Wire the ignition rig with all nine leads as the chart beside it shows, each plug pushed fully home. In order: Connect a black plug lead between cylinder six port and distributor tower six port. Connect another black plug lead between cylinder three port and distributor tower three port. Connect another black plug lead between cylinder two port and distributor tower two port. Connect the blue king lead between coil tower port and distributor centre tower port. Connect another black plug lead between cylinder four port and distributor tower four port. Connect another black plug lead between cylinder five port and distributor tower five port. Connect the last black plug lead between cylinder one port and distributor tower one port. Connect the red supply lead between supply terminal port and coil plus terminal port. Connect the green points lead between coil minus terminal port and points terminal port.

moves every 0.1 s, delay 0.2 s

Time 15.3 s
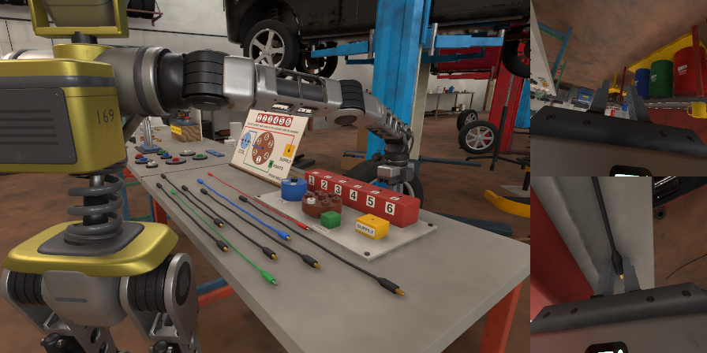C516 R597587462505600492584500554014e544508422 L335553518441571539444500417030e311489460

hold
R500499500500499500500
R500493500498498500500
R501480499491497498500e497489511
R501467499483497495500
R501453500479496492500
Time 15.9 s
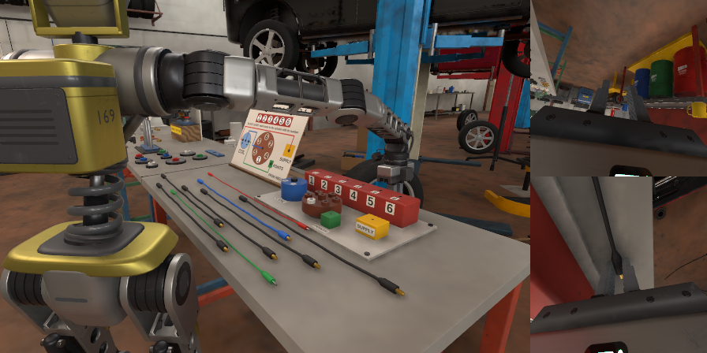C516 R597587462505600492584500555014e544507421 L335553518441571539444500417030e311489460

R501443498477495490500
R502434497478495488500
R502429498479496486500
R502427498483495485500
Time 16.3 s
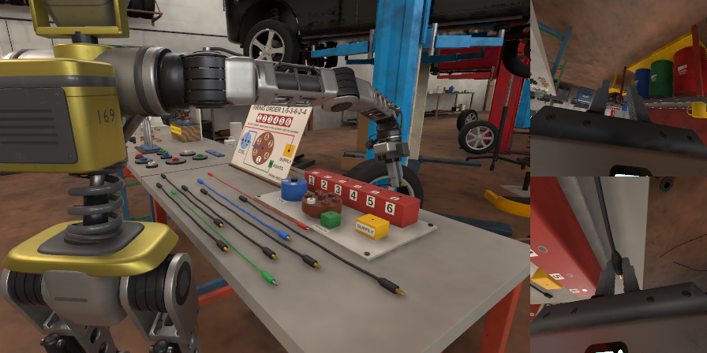C516 R597567462516592465580509559014e541499429 L335553519441571539444500417030e311489460

R502427498488492484500e504467488
R503430497493489482500
R503432497498486481500
R503432498500484481500
